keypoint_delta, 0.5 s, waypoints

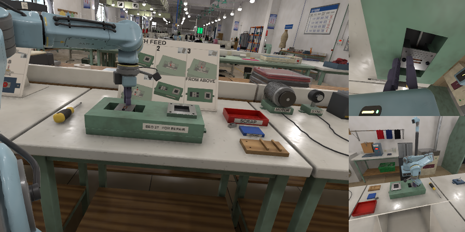R -134 221 672, 0 100 0, 41 0 -91, 15. Base. Camera 298, 3 36 93, 100 -8 0

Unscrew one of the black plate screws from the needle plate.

R500500502504500485496500513
